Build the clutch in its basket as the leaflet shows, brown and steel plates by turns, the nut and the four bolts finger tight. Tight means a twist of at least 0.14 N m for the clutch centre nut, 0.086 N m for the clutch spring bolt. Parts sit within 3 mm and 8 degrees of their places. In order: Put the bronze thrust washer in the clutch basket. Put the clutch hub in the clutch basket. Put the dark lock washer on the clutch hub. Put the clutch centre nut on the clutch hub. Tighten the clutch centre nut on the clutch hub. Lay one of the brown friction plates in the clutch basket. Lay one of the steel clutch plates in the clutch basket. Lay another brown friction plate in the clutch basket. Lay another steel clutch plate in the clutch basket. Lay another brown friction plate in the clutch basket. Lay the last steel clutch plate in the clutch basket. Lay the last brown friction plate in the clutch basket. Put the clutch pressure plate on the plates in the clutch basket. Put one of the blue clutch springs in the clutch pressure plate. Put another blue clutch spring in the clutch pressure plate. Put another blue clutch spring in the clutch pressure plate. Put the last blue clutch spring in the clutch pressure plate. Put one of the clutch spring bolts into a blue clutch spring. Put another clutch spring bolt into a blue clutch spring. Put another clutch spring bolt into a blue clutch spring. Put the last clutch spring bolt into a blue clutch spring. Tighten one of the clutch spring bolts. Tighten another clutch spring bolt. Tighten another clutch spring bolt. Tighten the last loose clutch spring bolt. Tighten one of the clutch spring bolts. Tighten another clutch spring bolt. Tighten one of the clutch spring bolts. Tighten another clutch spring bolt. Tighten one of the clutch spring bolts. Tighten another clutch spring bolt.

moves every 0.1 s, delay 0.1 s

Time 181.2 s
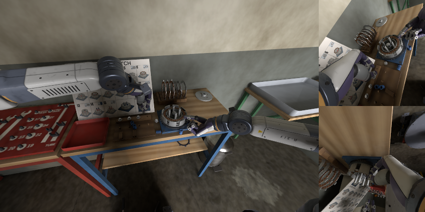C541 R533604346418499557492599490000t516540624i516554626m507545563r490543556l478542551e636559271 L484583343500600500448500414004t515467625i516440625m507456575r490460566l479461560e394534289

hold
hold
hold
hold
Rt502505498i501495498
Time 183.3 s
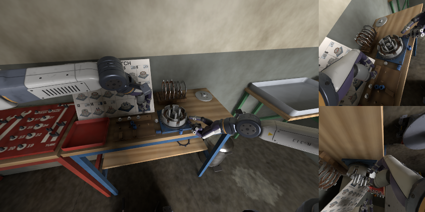C541 R539604342418499557492599490005t515532624i515561625m506543574r490540566l479539559e638557264 L484583343500600500448500414004t515467625i516440625m507456575r490460566l479461560e394534289

R500500500
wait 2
R501497499
R501493499
R502488501500499498500
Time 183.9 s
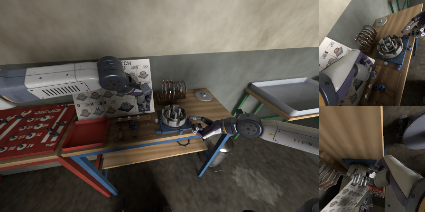C541 R539603342418499557492599490005t515532624i515561625m506544574r490540566l479539559e638557263 L484583343500600500448500414004t515467625i516440625m507456575r490460566l479461560e394534289

R502484504499498496500
R502483513499496490500
R501483524499493484500
R501483534498491477500e486497544 Le500500500
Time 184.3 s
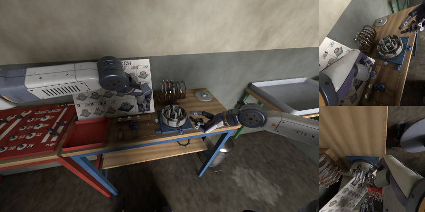C541 R540596347415511552506599489005t515532624i515561625m506544574r490540566l479539559e637557268 L484583343500600500448500414004t515467625i516440625m507456575r490460566l479461560e394534289

R500483539498490473500
R499482542498489471500
R498483542497489471500
R498483542497489471500
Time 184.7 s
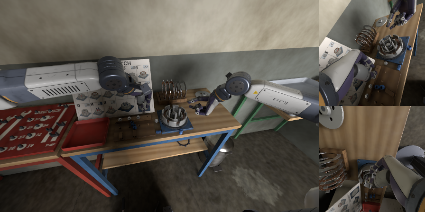C541 R540590363419546537546588490005t515532624i516561625m506544574r490540566l479539559e626553291 L484583343500600500448500414004t515467625i516440625m507456575r490460566l479461560e394534289

R497483542498489471500
R496484542498489471500e450473548
R496484542498489470500
R496484542498489470500
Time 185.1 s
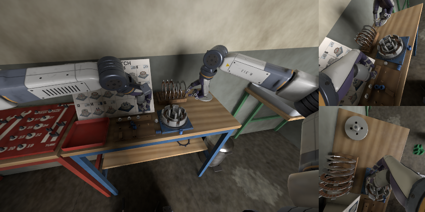C541 R540585378437573525575566497005t515532624i516561625m506544574r490540566l479539559e612546307 L484583343500600500448500414004t515467625i516440625m507456575r490460566l479461560e394534289

R496486541498489470500
R496486542498489471500
R496487541499489471500
R496489539499490472500
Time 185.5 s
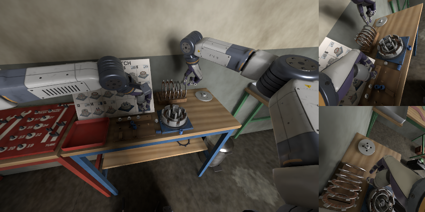C541 R539579396473595513596526511005t515532624i516561625m506544574r490540566l479539559e580535323 L484583343500600500448500414004t515467625i516440625m507456575r490460566l479461560e394534289

R496493534499491475500
R497501521500494484500
R499508510
R502508504
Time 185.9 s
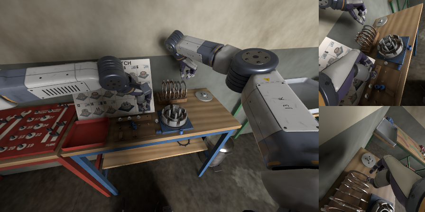C541 R539578405496599510598502520005t515532624i516561625m506544574r490540566l479539559e563534326 L484583343500600500448500414004t515467625i516440625m507456575r490460566l479461560e395534289

hold
hold
R499501500
hold
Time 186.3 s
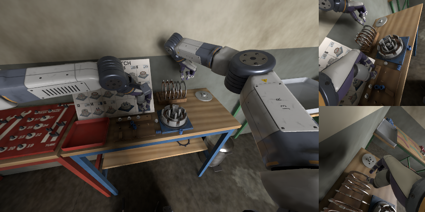C541 R539579406496599511598502520005t515532624i516561625m506544574r490540566l479539559e562535326 L484583343500600500448500414004t515467625i516440625m507456575r490460566l479461560e394534289

hold
hold
hold
hold
R501502500
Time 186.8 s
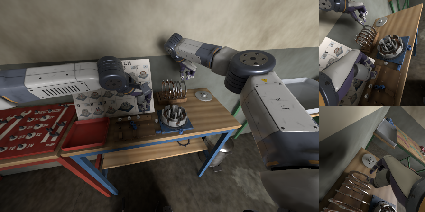C541 R539579406496599511598502520005t515532624i516561625m506544574r490540566l479539559e562535326 L484583343500600500448500414004t515467625i516440625m507456575r490460566l479461560e394534289

R502504501
R503508501500500501500
R503509502
R502509502
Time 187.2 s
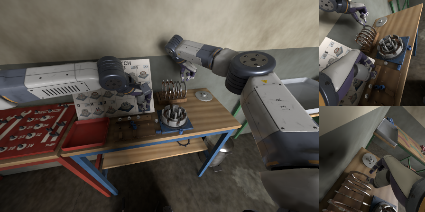C541 R540582406495599511598503520005t515532624i516561625m506544574r490540566l479539559e563536327 L484583343500600500448500414004t515467625i516440625m507456575r490460566l479461560e394534289

R500508501
R500508500
R500508501
R500506501
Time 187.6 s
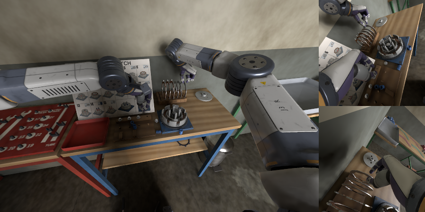C541 R540585407495599511598503520005t515532624i516561625m506544574r490540566l479539559e564537327 L484583343500600500448500414004t515467625i516440625m507456575r490460566l479461560e394534289

R499504501
hold
hold
hold
Rt500505500i501496500
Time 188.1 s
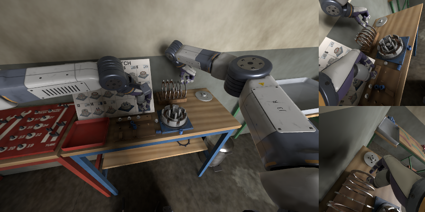C541 R540586407495599511598503520005t515532624i516561625m506544574r490540566l479539559e563538327 L484583343500600500448500414004t515467625i516440625m507456575r490460566l479461560e394534289

hold
Rt500505500i501496500
Rt500505500i500496500
Rt500505500i500496500
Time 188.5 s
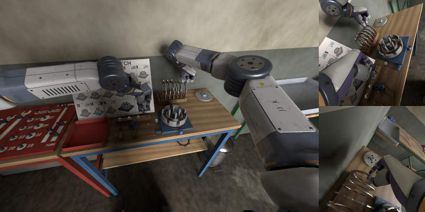C541 R540586407495599511598503520000t515538625i516556625m506544574r490540566l479539559e563538327 L484583343500600500448500414004t515467625i516440625m507456575r490460566l479461560e394534289

Rt499505500i500495500
Rt499501500i500497500
Rt500505498i501494498m500500499r500500499l500500499
Rt501510495i502490495m500500497r500500497l500500497
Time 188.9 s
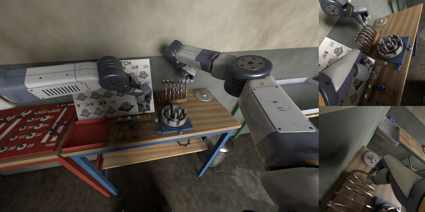C541 R540586407495599511598503520000t515539625i516554626m506544574r490540566l479539559e563538327 L484583343500600500448500414004t515467625i516440625m507456575r490460566l479461560e394534289

Rt502513495i502489495
Rm500500497r500500497
Rt501513496i502488496m500500497r500500497l501500498
Rm500500497l501501498
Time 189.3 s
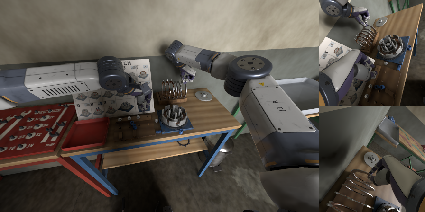C541 R540586407495599511598503520000t515541624i516553625m506544571r491540563l479539556e563538327 L484583343500600500448500414004t515467625i516440625m507456575r490460566l479461560e394534289

Rt501512496m500500497r500500497l501501498
Rm500500497r499500497l500500498
R500499500
R500495500m500500497r500501497l500500498
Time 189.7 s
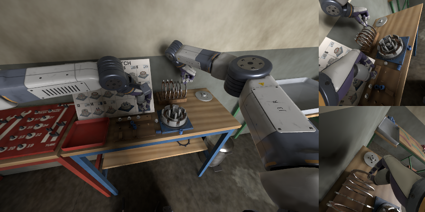C541 R540586407495599511598503520000t515541624i516553626m506544567r490540559l479540554e563538327 L484583343500600500448500414004t515467625i516440625m507456575r490460566l479461560e394534289

R500490499
R500484499m500500497r500501498l500501498
R500477499500500501500
R500471496501502502500m500501498r499501499l500501499
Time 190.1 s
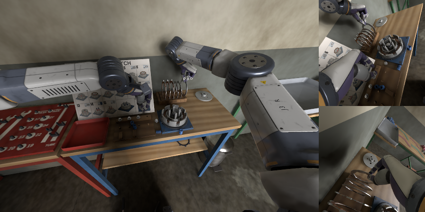C541 R540582407495599511598503520000t515541624i516553626m506544564r490541557l479540552e563537327 L484583343500600500448500414004t515467625i516440625m507456575r490460566l479461560e394534289

R499465492502504504500
R499460486503506507500
R499457481504507510500
R499465476505509514500
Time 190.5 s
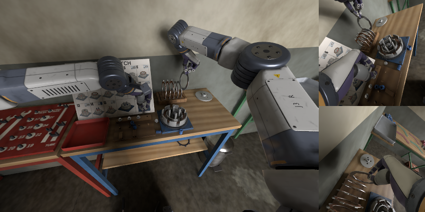C541 R539564402486598516598512512000t515541624i516553626m506545563r490542556l478541551e568528323 L484583343500600500448500414004t515467625i516440625m507456575r490460566l479461560e394534289

R499476473506510518500e539486486
R499489471507511521500e547492483
R499498470506511524500e550501482
R498502468506511525500
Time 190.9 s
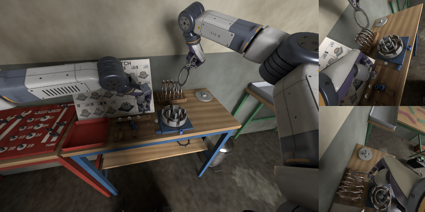C541 R538558392466590527594535501000t515541624i516553626m506545563r490542556l478541551e581524319 L484583343500600500448500414004t515467625i516440625m507456575r490460566l479461560e394534289

R498503468506511525500
R498503468505510525500
R497503469504509526500
R497504468504507527500
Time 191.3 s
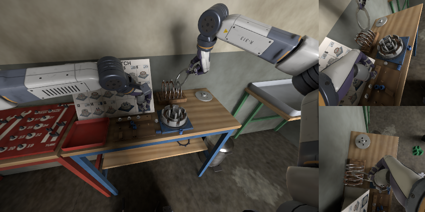C541 R536558379442570542575566493000t515541624i516553626m506545563r490542556l478541551e601529311 L484583343500600500448500414004t515467625i516440625m507456575r490460566l479461560e394534289

R497504469503506527500t503512496r500501499l500501500
R498504469502506528500
R497504469501505528500
R496505469501504528500
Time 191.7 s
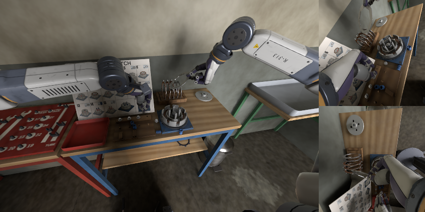C541 R534558365424538552539591490000t515541624i516553625m506545563r490543556l478542551e621542296 L484583343500600500448500414004t515467625i516440625m507456575r490460566l479461560e394534289

R496507470501503527500
R496516473501503524500
R497527477500502521500
R497540481500501517500
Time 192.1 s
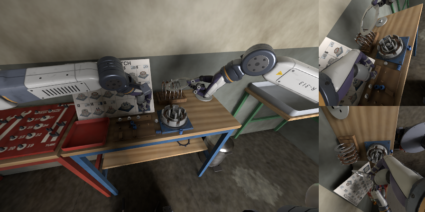C541 R532563354418510556506599490000t515540625i516553625m506545563r490543556l478542551e632551281 L484583343500600500448500414004t515467625i516440625m507456575r490460566l479461560e394534289

R498550485499500513500
R498554487499499510500
R499551488499499508500
R499542491499500506500
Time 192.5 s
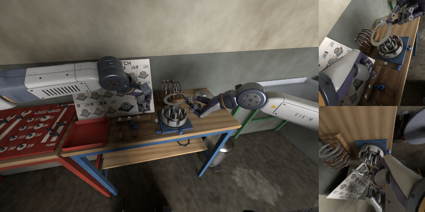C541 R531581349417499556491599489000t515540625i516553625m506545563r490543556l478542551e635555273 L484583343500600500448500414004t515467625i516440625m507456575r490460566l479461560e394534289

R499531495
R500520498500500501500
R500512500
hold
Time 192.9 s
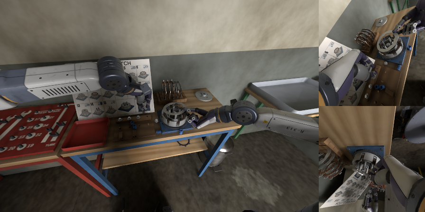C541 R531592347417496556487598488000t515540625i516553625m506545563r490543556l478542551e636557271 L484583343500600500448500414004t515467625i516440625m507456575r490460566l479461560e394534289

R500502500
hold
hold
Rt503514495
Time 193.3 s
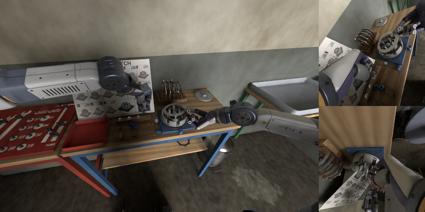C541 R531594347417496556487598488000t515540625i516553625m506545563r490543556l478542551e636558271 L484583343500600500448500414004t515467625i516440625m507456575r490460566l479461560e394534289

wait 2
R500501500
R500503500501500501500
R500506500
R500507501502500501500
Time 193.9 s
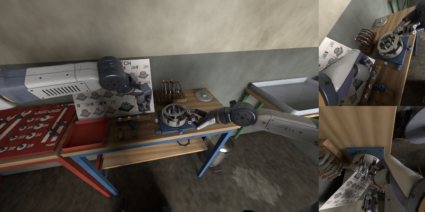C541 R531594347417495556486598489000t515540625i516553625m506545563r490543556l478542551e636558271 L484583343500600500448500414004t515467625i516440625m507456575r490460566l479461560e394534289

R500508501503501501500
R500508500503501501500
R499508500502500501500
R499508500502500501500
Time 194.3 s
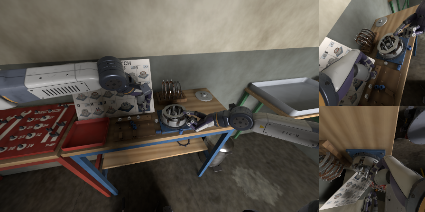C541 R531598347418492556485599492000t515540625i516553625m506545563r490543556l478542551e636559271 L484583343500600500448500414004t515467625i516440625m507456575r490460566l479461560e394534289

R500506501502501501500
R500504501
R500502500
hold
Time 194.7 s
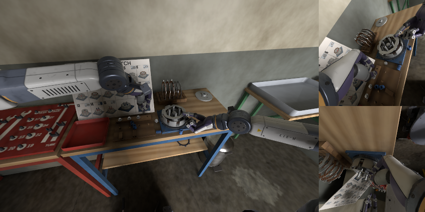C541 R531600347418490557484599495000t515540625i516553625m506545563r490543556l478542551e635559272 L484583343500600500448500414004t515467625i516440625m507456575r490460566l479461560e394534289

hold
hold
hold
R500501500501500499500
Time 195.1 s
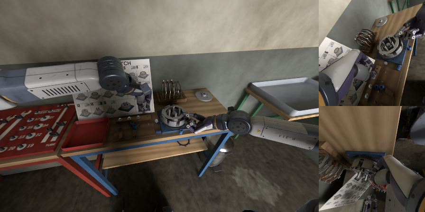C541 R531600347418490557484599494000t515540625i516553625m506545563r490543556l478542551e635559272 L484583343500600500448500414004t515467625i516440625m507456575r490460566l479461560e394534289

R500502500502501499500
R500505500
R500507500
R500507500
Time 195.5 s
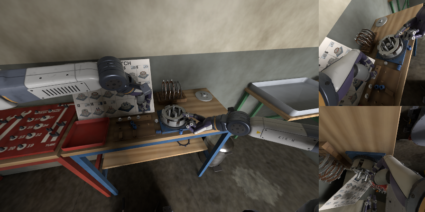C541 R531601347419490557485599496000t515540625i516553625m506545563r490543556l478542551e635559272 L484583343500600500448500414004t515467625i516440625m507456575r490460566l479461560e394534289

R500505500
R501503500
hold
R502501500
